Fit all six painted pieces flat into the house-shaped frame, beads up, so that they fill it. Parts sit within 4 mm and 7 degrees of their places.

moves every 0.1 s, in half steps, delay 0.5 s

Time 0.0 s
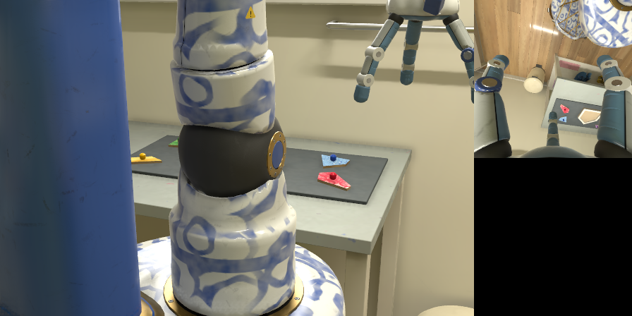C518 R559540437500600500421500562142t500418647i571541647m429541647e499462385

hold
B501503501
B505510505
B510520510
B515529515
B519538519
B523546523
B526552527
B528557529
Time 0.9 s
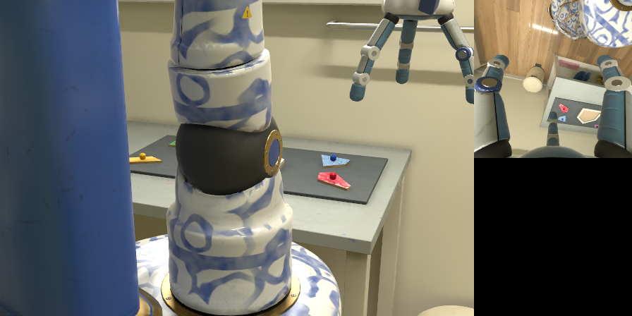C518 R556540442500600500420500561142t500418647i571541647m429541647e497462389

B530560530
B530561531
B529560531
B528558529
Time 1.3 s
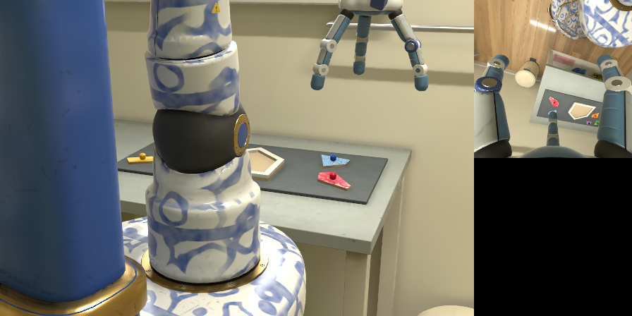C518 R543540466500600500417500555142t500418647i571541647m429541647e487462409

B526553526
B524547524
B520539520
B516531516
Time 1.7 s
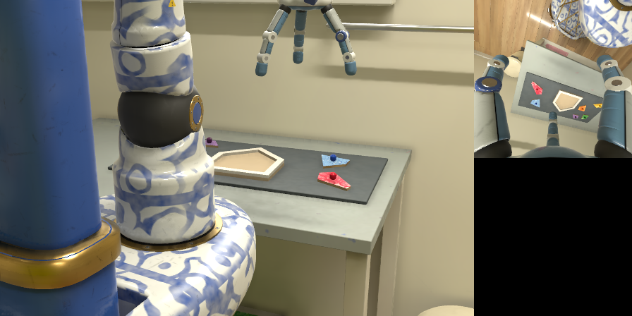C518 R522540496500600500412500547142t500418647i571541647m429541647e471462434

B511521511
B506511506
hold
hold
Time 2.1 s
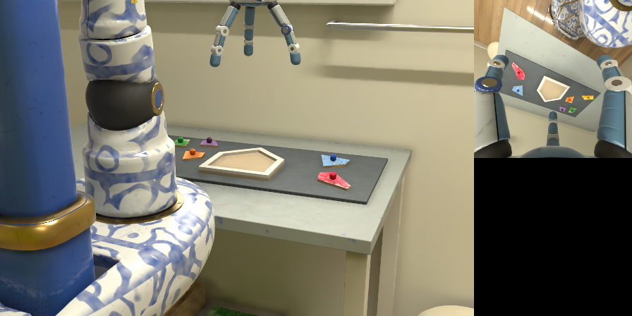C518 R502540520500600499409500540142t500418647i571541647m429541647e458462453

hold
hold
R506506502500504500500t500506500i495497500m505497500
R511512504500508500500t500512500i490494500m510494500
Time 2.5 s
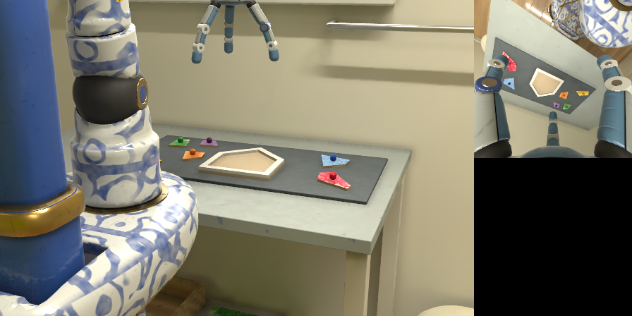C518 R498540524500600500408500539142t500418647i571541647m429541647e454462458

R519520508500516500500t500511500i490494500m510494500
R526528512500522500500t500509499i491495499m509495499
R533536515500526500500t500506500i491495500m509495500
R537542516500530500500t500505500i490495500m510495500
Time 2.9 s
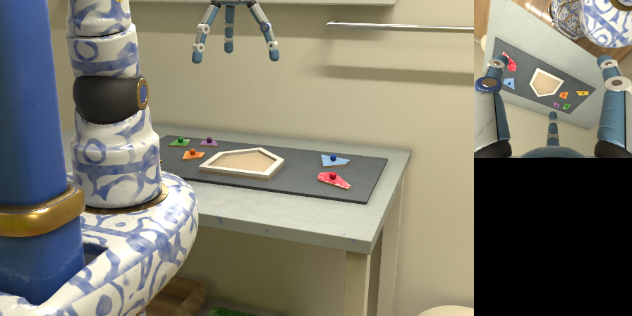C518 R499541524500600500409500541141t500422647i568539647m432539647e454462458

R539544516501532498500t500506500i490494500m510494500
R538544518501532498500t500507500i490494500m510494500
R539542516501532498500t500508500i490494500m510494500
R539542516503532499500t500508500i490494500m510494500
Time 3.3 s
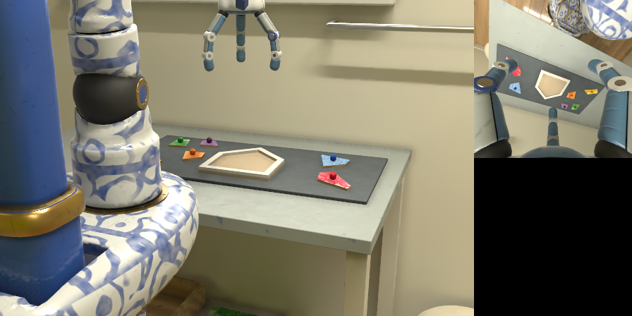C518 R504546526499600499415500553117t500433647i557533647m443533647e455462465

R539544516503532499500t500508500i490494500m510494500
R539544516500532500500t500508500i490494500m510494500
R539542516500532500500t500509500i489494500m511494500
R539542516503532499500t500510500i489494500m511494500
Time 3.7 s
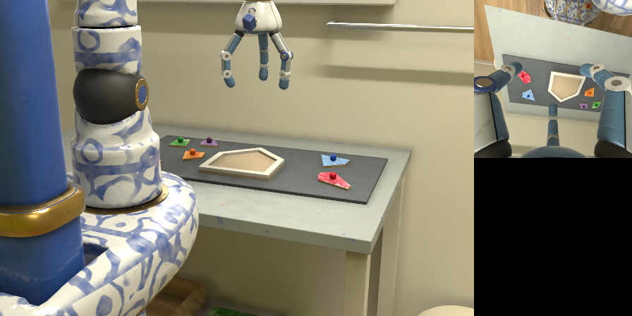C518 R513557530500600499432501574090t500442647i544525647m456525647e459463477

R539542516503532499500t500512500i489494500m511494500
R537544516501532498500t500512500i490494500m510494500
R537544516501532498500t500512500i495497500m505497500
R537542516500530500500t500513500i496497500m504497500
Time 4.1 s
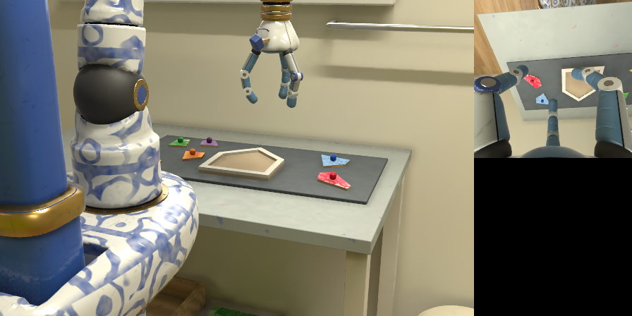C518 R520565533499600499450500586069t500451647i534519647m466519647e464466489

R539542516502530501500i499499500m501499500
R539544516503532499500t500505498i490494496m510494496
R539544516501532498500t500502500i499500500m501499500
R539542516501532498500t500504499i495498498m505498498
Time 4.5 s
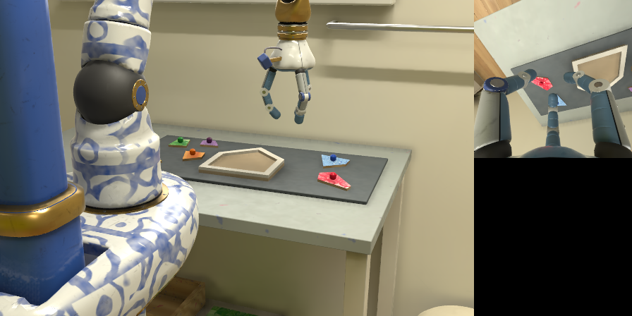C518 R529574537500600499472501596041t500465647i522513647m478513647e470470499

R539542516500532500500t500511497i490495495m510495495
R537542516502532501500t500502500i502501501m498502501
R537544516503532499500t500499501m495503502
R537542516501532498500
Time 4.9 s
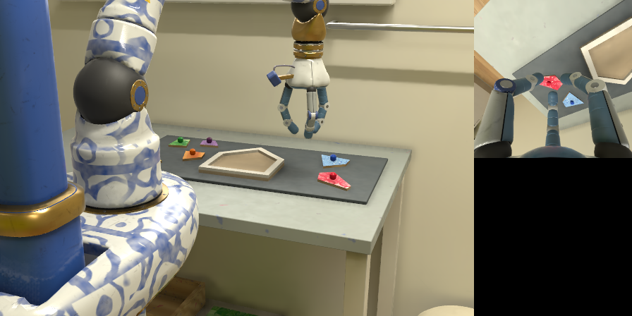C518 R538585541500600499498501600027t500474646i517510646m483509646e477477509

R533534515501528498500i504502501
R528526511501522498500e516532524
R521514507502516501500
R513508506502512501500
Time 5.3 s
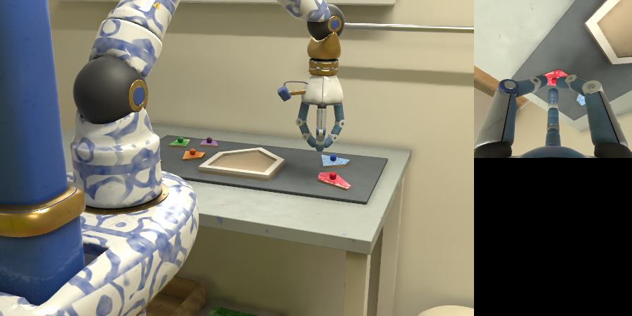C518 R545593544500600500519500598022t500479646i516509645m484509645e483486516

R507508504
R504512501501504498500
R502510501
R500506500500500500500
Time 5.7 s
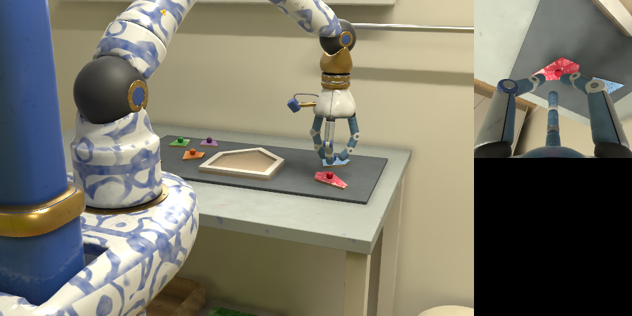C518 R551599546500600500535500593029t500477646i519511646m481512646e488493521

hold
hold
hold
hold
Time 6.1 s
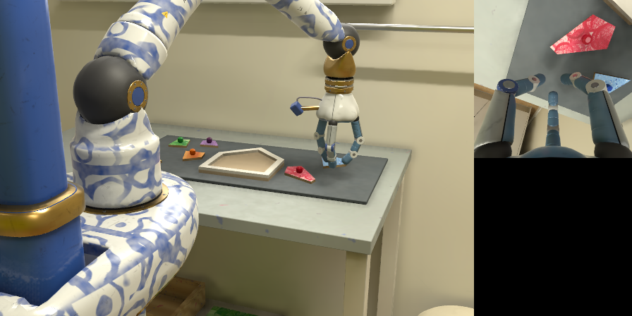C518 R553601547500600500539500592029t500477646i519511646m481512646e489494522

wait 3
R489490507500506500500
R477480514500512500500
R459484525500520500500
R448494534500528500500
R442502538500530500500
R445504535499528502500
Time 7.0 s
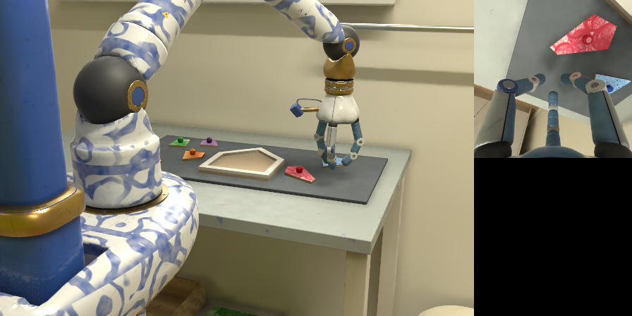C518 R552601547500600500539500592029t500477646i519511646m481512646e488494522

R458506527499522502500
R471508518500516500500
R484506510500510500500
R492504506
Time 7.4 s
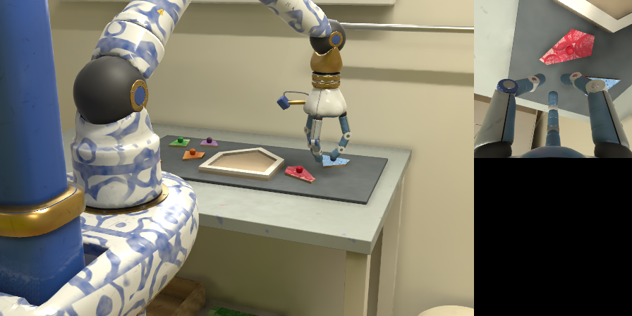C518 R543599553501600500554499584029t500477646i519511646m481512646e480492524

R497502501
R498502499
hold
hold
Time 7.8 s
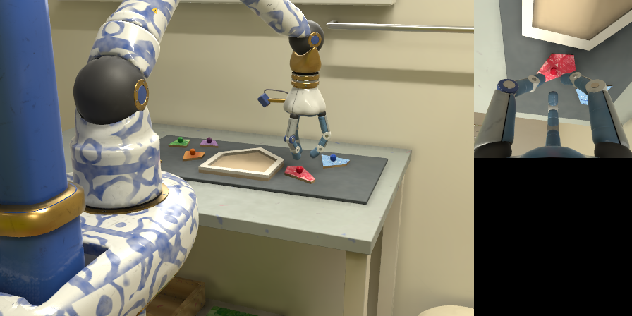C518 R535600558501600500566499575029t500477646i519511646m481512646e475492527

R500500500
hold
hold
R500510500
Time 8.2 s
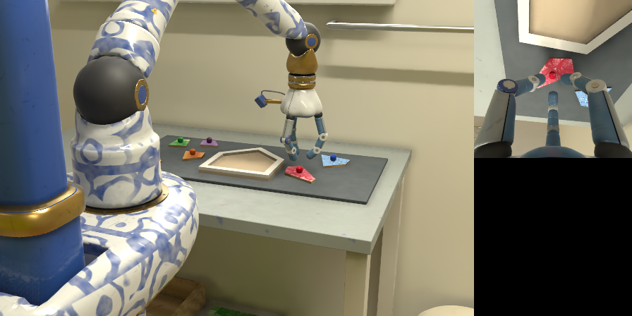C518 R534601559500600500567500575029t500477646i519511646m481512646e475492527

R501518498e501512511
R501520498
R500520500
R500522500
R500524500t500502500i498499500m502499500
R500518500t500504500i496498500m504498500
R500510500t500504500
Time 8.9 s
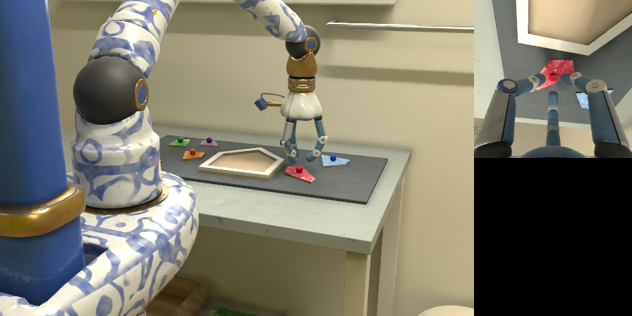C518 R534603558500600500567500575029t500477646i519511646m481512646e475494528

R500504500t500504500i496498500m504497500
Rt500504500i496498500m504497500
Rt500504500i496498500m504497500
Rt500504500i496498500m504498500
